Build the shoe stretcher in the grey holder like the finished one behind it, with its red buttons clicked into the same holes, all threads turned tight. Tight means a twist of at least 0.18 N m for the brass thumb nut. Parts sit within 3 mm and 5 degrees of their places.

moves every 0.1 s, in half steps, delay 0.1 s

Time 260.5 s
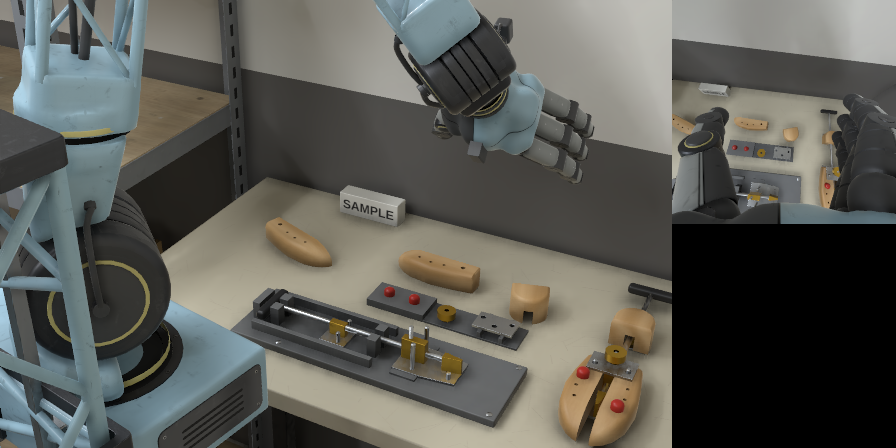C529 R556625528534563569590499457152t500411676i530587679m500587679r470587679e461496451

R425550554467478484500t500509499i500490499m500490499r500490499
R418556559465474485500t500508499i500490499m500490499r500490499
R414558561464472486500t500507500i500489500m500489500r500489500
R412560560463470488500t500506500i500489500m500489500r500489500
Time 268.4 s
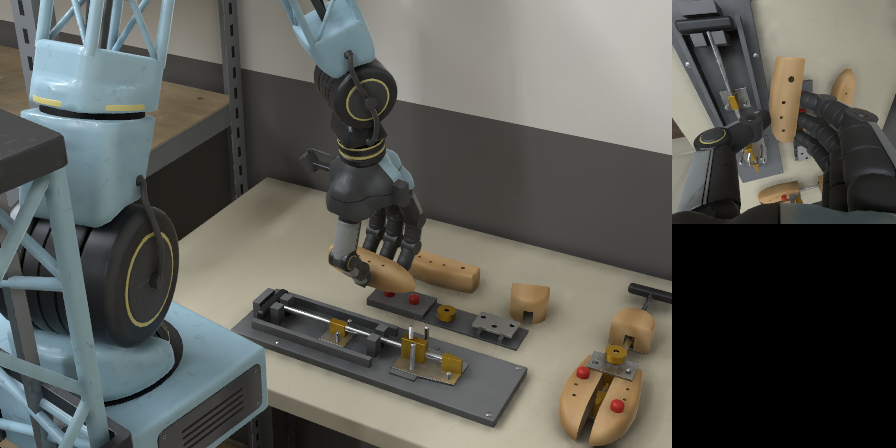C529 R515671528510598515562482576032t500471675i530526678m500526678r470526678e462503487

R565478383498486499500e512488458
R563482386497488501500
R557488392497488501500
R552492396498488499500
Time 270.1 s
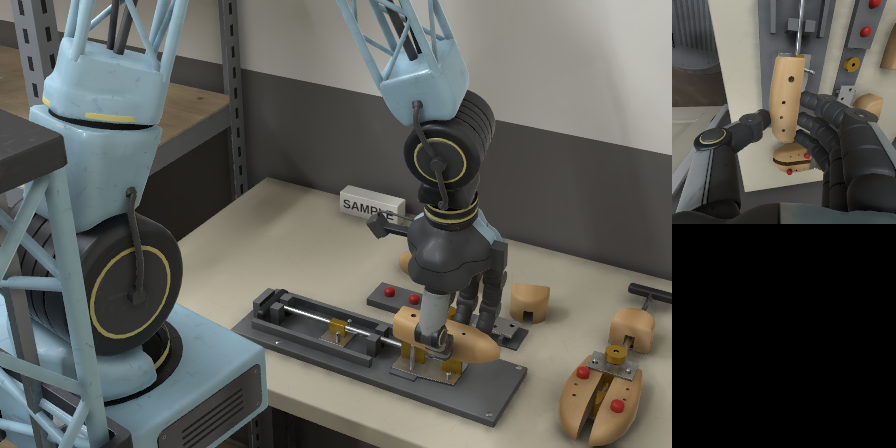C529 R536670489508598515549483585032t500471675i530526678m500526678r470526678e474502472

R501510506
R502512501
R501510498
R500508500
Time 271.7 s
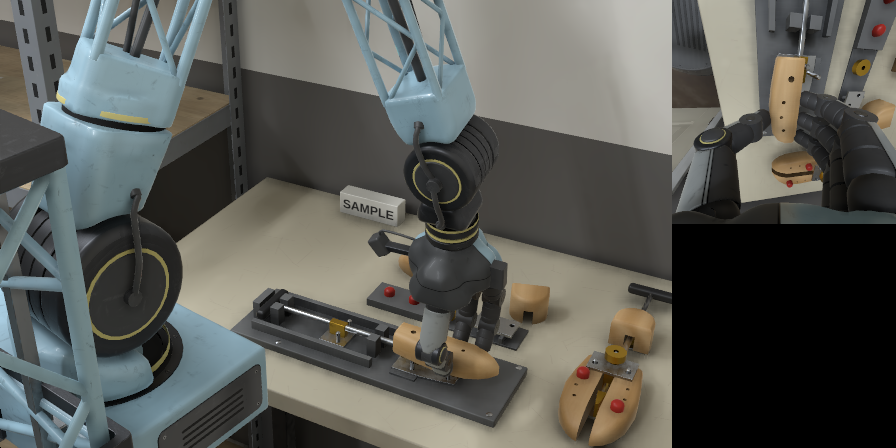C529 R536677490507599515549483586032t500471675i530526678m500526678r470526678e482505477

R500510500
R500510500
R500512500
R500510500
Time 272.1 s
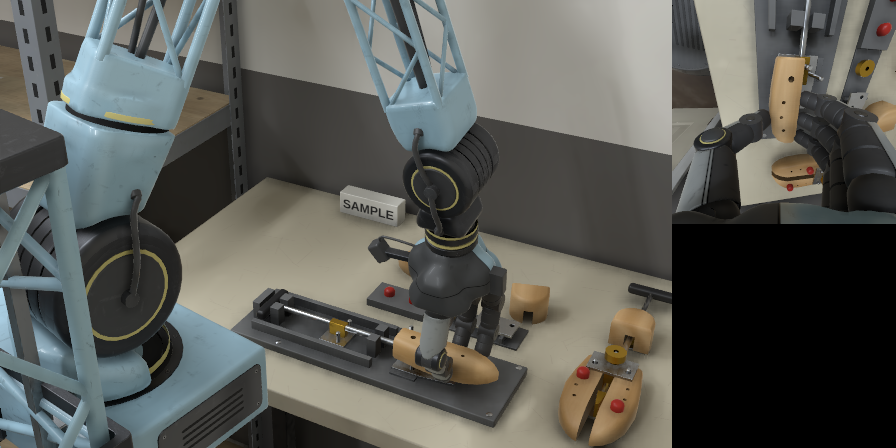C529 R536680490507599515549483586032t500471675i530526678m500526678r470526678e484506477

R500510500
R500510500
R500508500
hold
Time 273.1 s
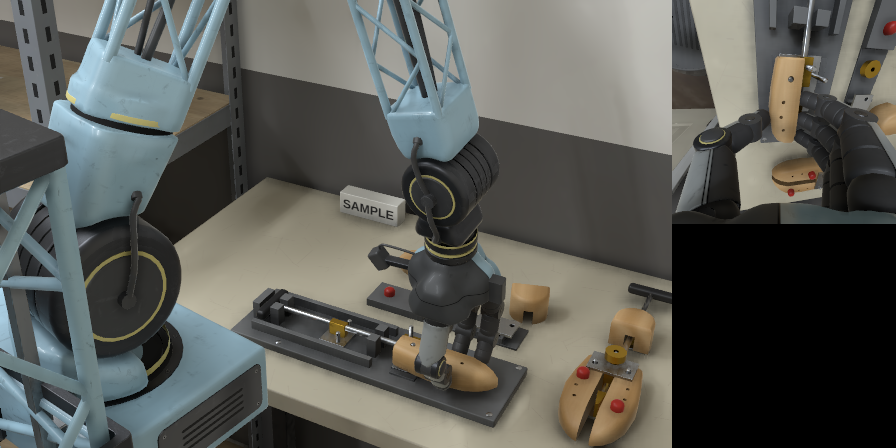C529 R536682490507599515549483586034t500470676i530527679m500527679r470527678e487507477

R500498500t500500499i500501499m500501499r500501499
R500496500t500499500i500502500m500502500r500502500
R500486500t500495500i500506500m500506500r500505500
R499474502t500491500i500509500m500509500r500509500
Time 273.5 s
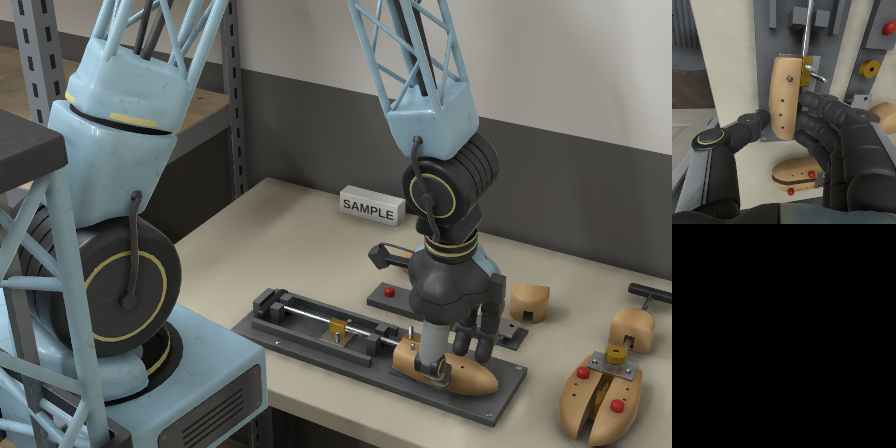C529 R536681490507599515549483586036t500469675i530529678m500528678r470528678e487507477

R498452515t500493500e448478486
R498438537502500501500t500495500e439474473
R499446573504502498500e449480484
R497470605505502496500
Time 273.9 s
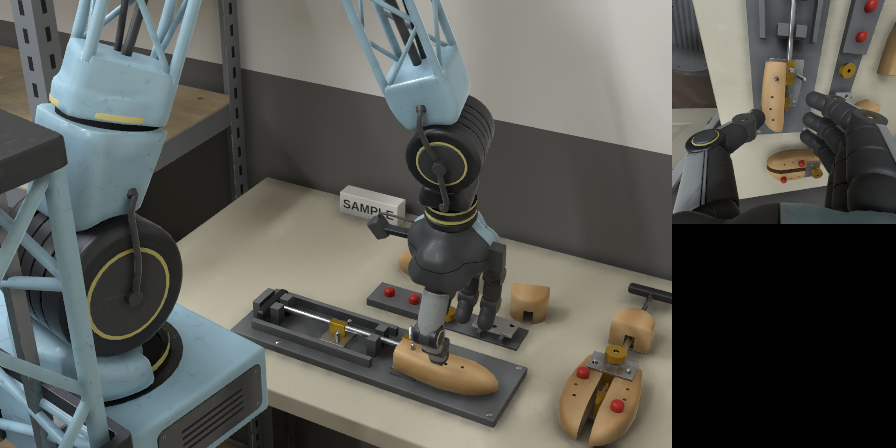C529 R536673493508598516549483585051t500462676i530537678m500536678r470536678e478503474

R496490625505502496500
R494502629507502497500
R495508627508502495500
R495514627508500495500
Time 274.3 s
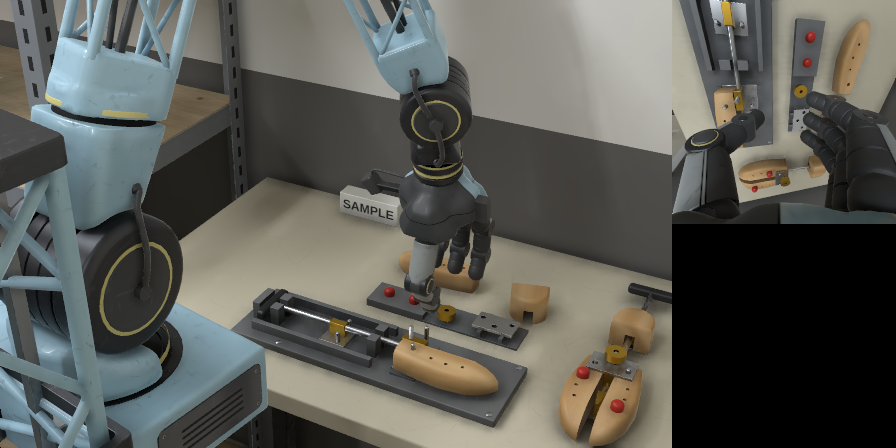C529 R535670519510598519550478584053t500461676i530537678m500537678r470537678e473504480

R495518627508500495500
R494522624509502496500
R497526617509502496500
R497528602508502495500
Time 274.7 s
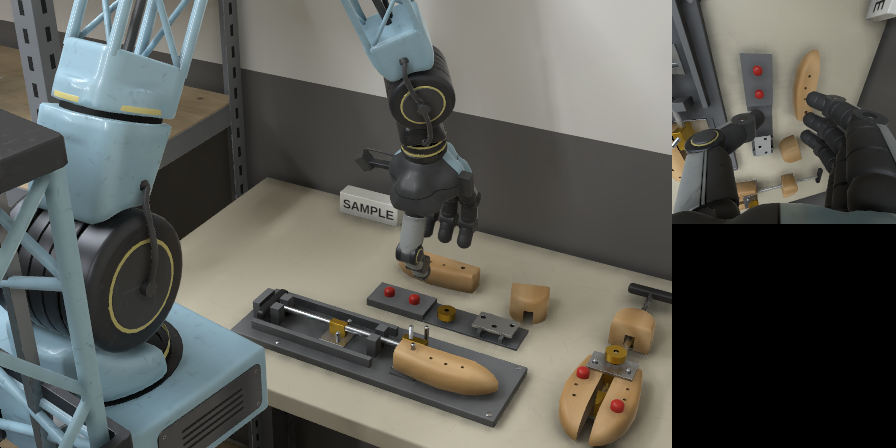C529 R535673544513596523550473582053t500461676i530537678m500537678r470537678e474509493

R499530573
R498528544504500498500
R501518517
R502506504
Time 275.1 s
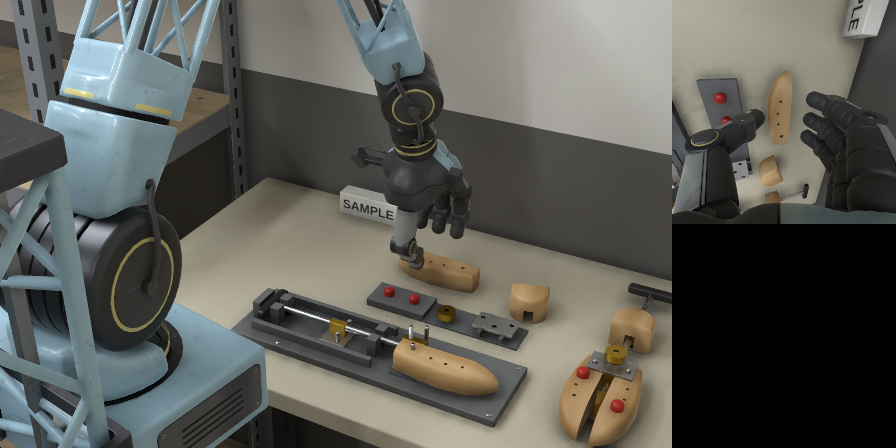C529 R534679557515595526550470581053t500461676i530537678m500537678r470537678e477514503

hold
hold
hold
R503504499
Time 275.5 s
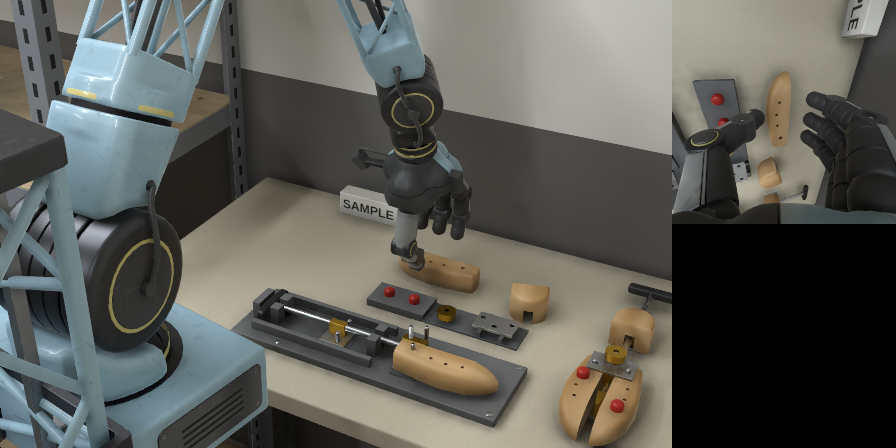C529 R535679558515595526550470581053t500461676i530537678m500537678r470537678e479515502

R503508499501502498500
R503516499
R500522500
R500528500
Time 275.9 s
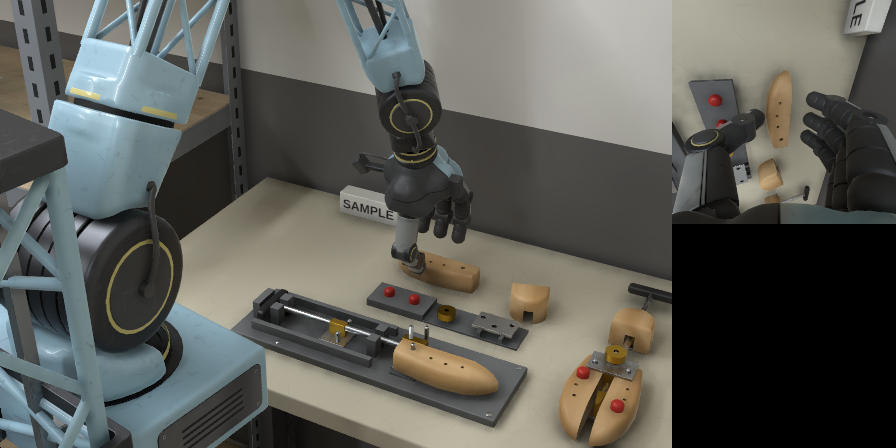C529 R535681558516595526551469580053t500461676i530537678m500537678r470537678e481515502

R502528501502500501500
R500524500
R503516499
hold
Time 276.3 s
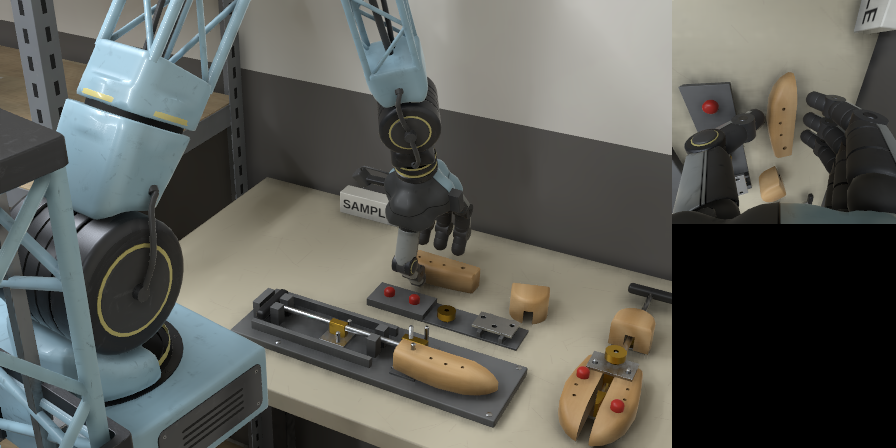C529 R535687558516595527551469580053t500461676i530537678m500537678r470537678e488518502

R500502500
hold
hold
hold
Rt500503500i500496500m500497500r500497500
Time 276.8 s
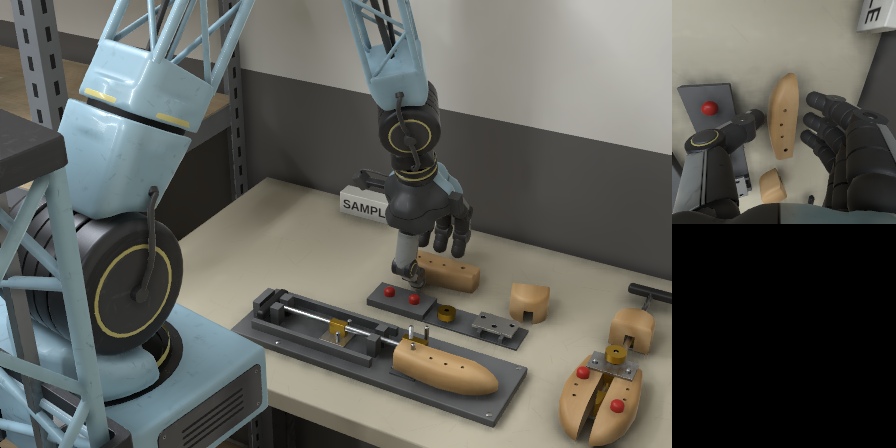C529 R535687558516595527551469580053t500461676i530537678m500537678r470537678e489519502

Rt500505500i500495500m500495500r500495500
Ri500495500
Rt500505500i500495500m500495500r500495500
Rt500505500i500495500m500495500r500496500
Ri500495500m500495500r500496500
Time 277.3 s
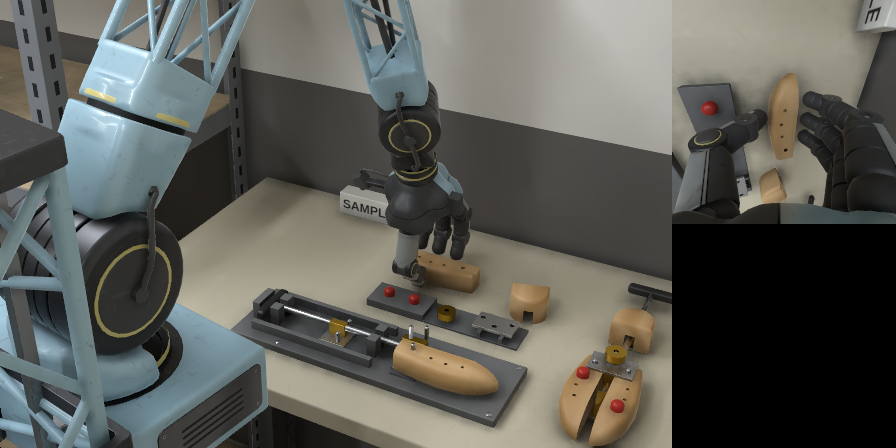C529 R535687558516595527551469580043t500466676i530532678m500532678r470532678e489519502

Rt500504500i500495500m500495500r500496500
Rt500504500i500495500m500495500r500496500
Rt500499500i500499500m500501500r500496500
Rt500505498i500498499m500498499r500498499
Rt500511496i500495498m500495498r500496498
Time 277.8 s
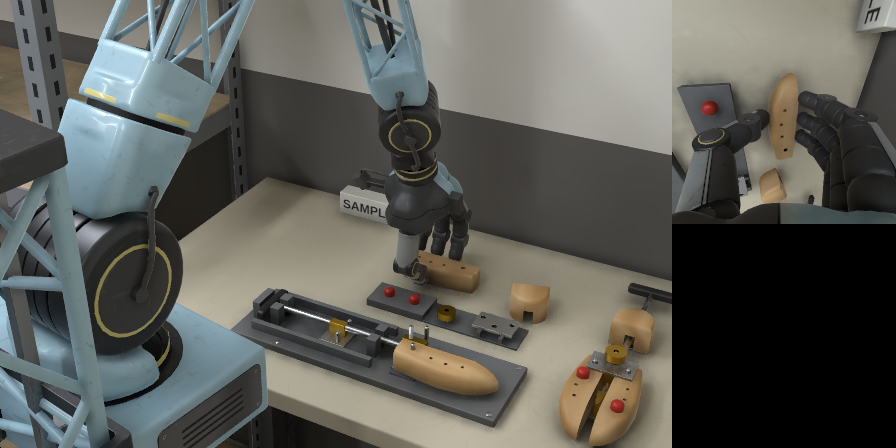C529 R535687558516595527551469580037t500468676i530527678m500528678r470527678e489519502

Rt500517495i500493498m500492498r500494498
Ri500493498
Rt500514496
Rt500514496i500492498m500492498r500493498
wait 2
R500486496500494500500e482492498
R501472491500486500500e479484489
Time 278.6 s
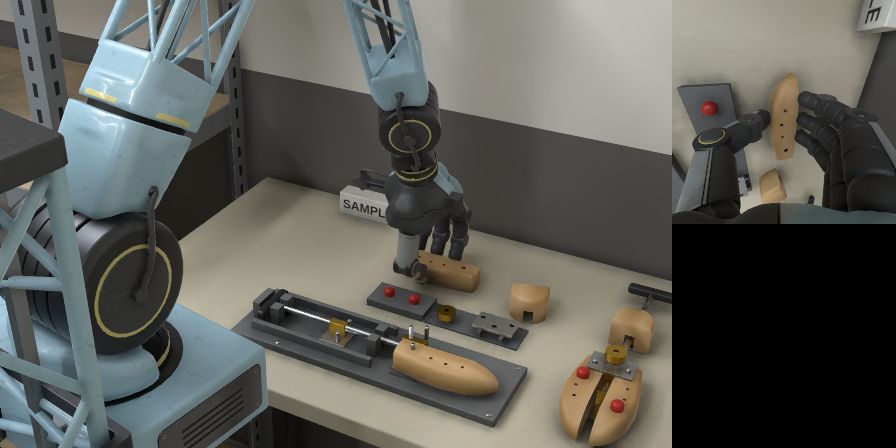C529 R535687557516595527551469580033t500471675i530526678m500527678r470527677e489519502

R503466481500468500500e496480465
R506470468500452500500e521480445
R510476459500440500500
R509476456500434500500
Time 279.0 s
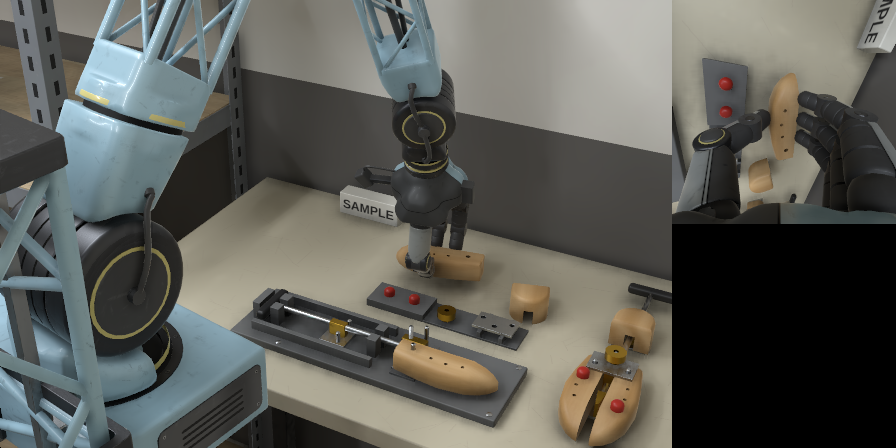C529 R536681553509595530529469590033t500470675i530526678m500527678r470527677e489515496

R510478454500430500500
R511480453500426500500
R511482450500422500500
R512482448500418500500
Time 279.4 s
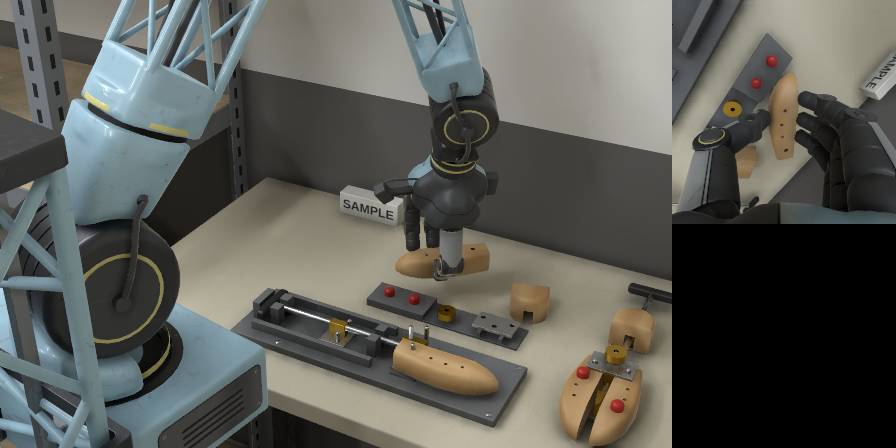C529 R537677544495595531482469593033t500470675i530526678m500527678r470527677e496513484

R509484449499418502500e526504474
R511484450499418502500e523506482
R509486452499418502500e521508485
R511486450500418500500e520508487
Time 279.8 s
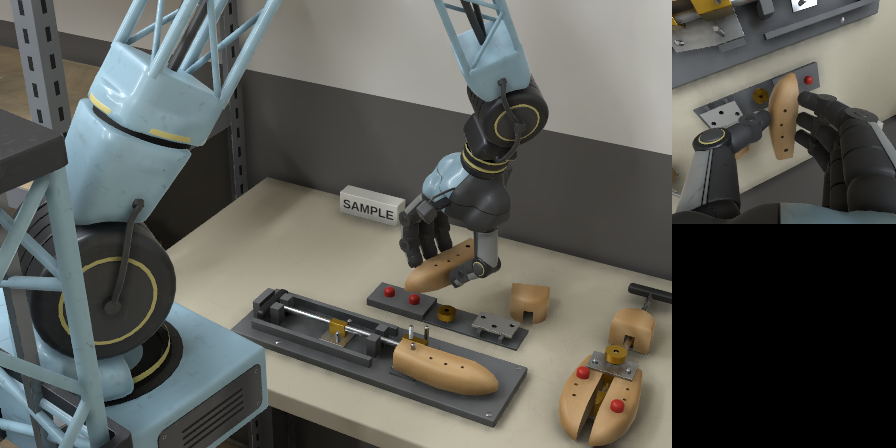C529 R538674535481595524439469573033t500470675i530526678m500527678r470527677e501514477

R511486450500418500500
R508486450500418500500
R508488453498418499500
R507490452498418499500
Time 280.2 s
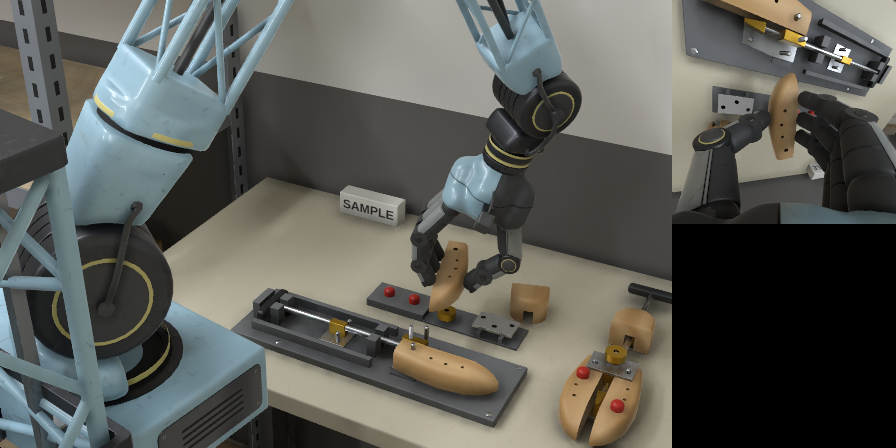C529 R540671525471595511409469528033t500470675i530526678m500527678r470527677e504515474

R506490454498418499500
R507490452499418502500
R508490458499426502500
R506494468498444499500
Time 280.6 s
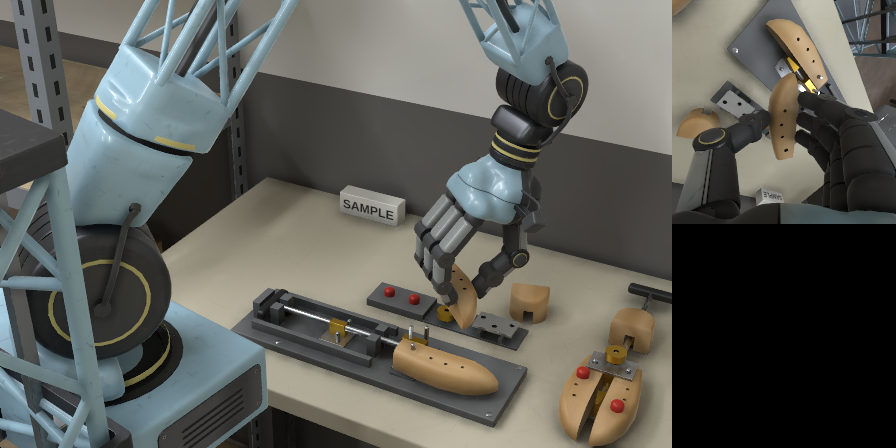C529 R542669514471595491410470468033t500470675i530526678m500527678r470527677e506515472

R501496477498460499500e499498490
R500498481500466500500e515502469
R503498481500466500500e529506447
R504498479500466500500e535510437
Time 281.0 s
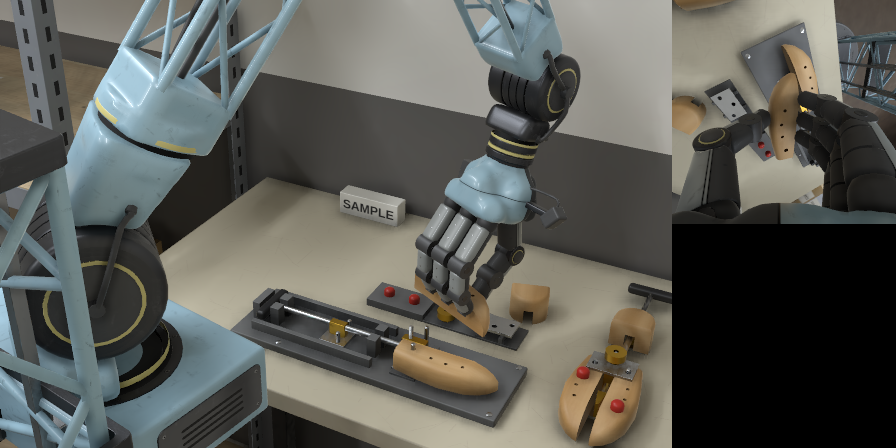C529 R542668509475595483424470443033t500470675i530526678m500527678r470527677e506515469

R501496479500466500500e537512434
R501498479500466500500e539516430
R501500479500466500500e542522427
R502506482500470500500e541526436
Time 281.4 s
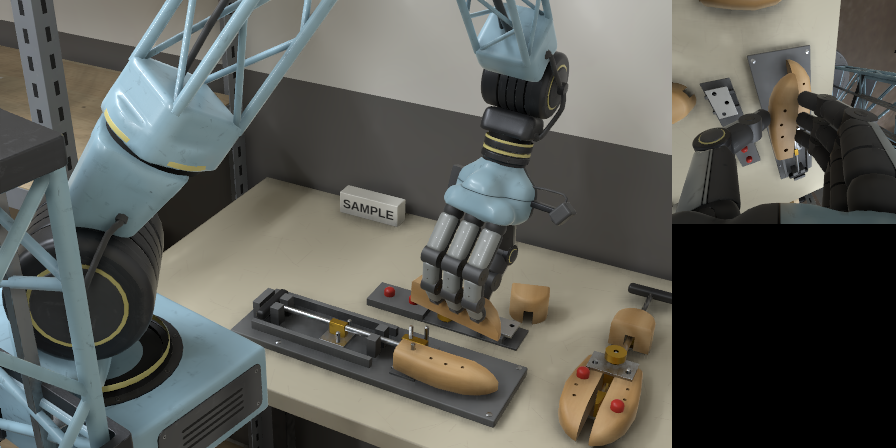C529 R543668504481595477440470426033t500470675i530526678m500527678r470527677e514517456

R502512485502474501500e537524453
R501512491502484501500e524516473
Re510508488
hold
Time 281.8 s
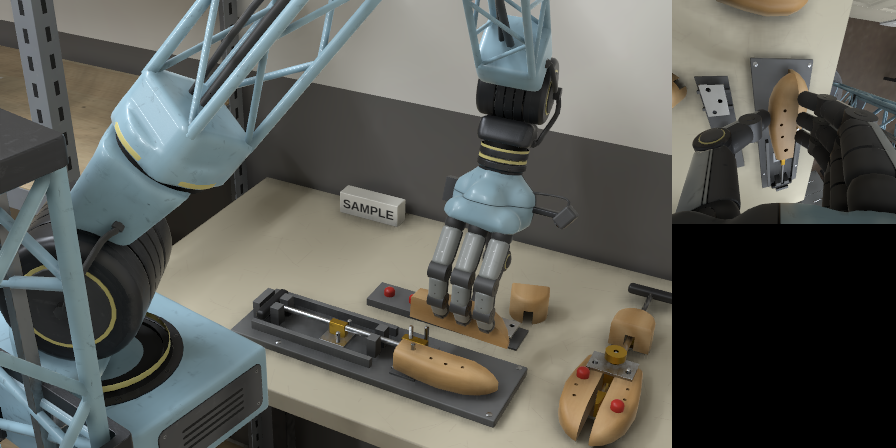C529 R543669502484596475452470418033t500470675i530526678m500527678r470527677e521521446

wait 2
R500500500498500499500
R497504501499498497500
R496510502499498497500e507506500
R494512501499498497500e512510496
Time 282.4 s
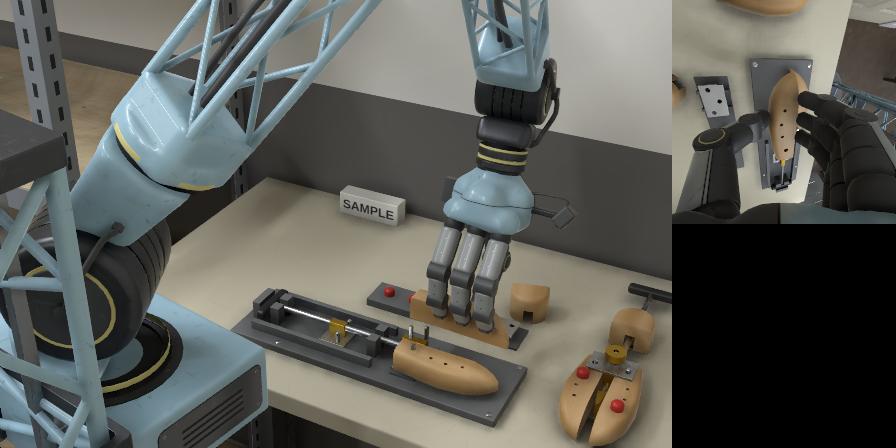C529 R543670502485596475452471417033t500470675i530526678m500527678r470527677e521522446

R497512501499500497500e516512494
R500510500e516512494
R500510500e518514490
R500508500e517516487
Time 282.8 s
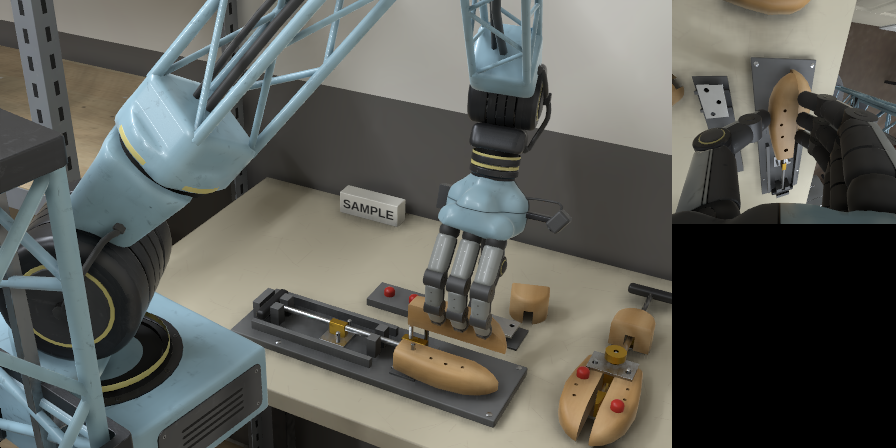C529 R542672502487596474452471417033t500470675i530526678m500527678r470527677e523524445

R498506499e516516486
R498504499e515516484
R500504500e512514489
R500504500
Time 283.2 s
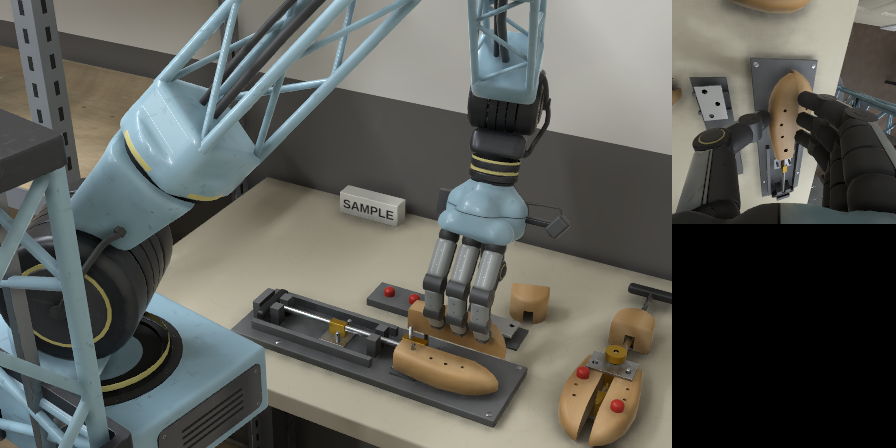C529 R542674502487596474452471417033t500470675i530526678m500527678r470527677e527527442

R500506500
R500508500
R500510500
R500510500
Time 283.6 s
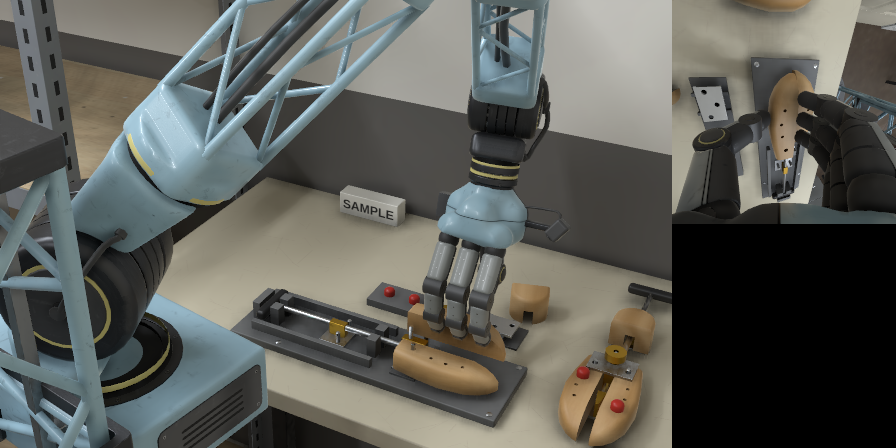C529 R542675502487596474452471417033t500470675i530526678m500527678r470527677e528528441

R500512500
R500512500
R500510500
R500508500
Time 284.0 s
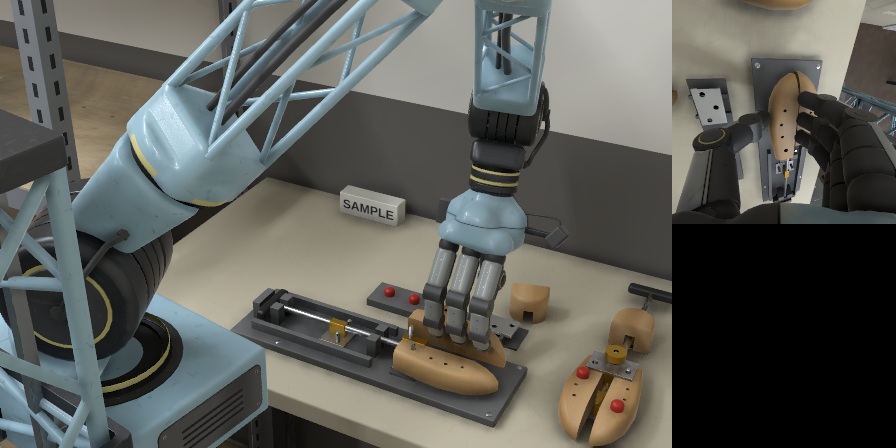C529 R542677502487596474452471417033t500470675i530526678m500527678r470527677e529530442

R500510500
R500510500
R500510500
R500510500
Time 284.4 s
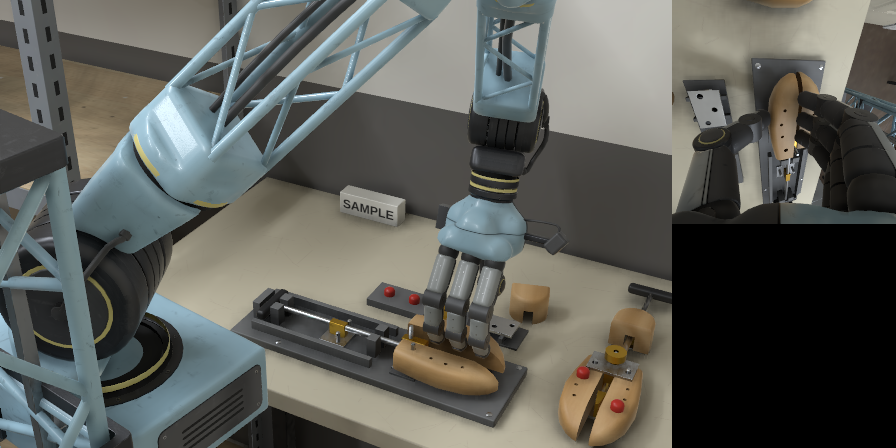C529 R542680502486596474452471417033t500470675i530526678m500527678r470527677e531531443

R500512500
R500512500
hold
hold
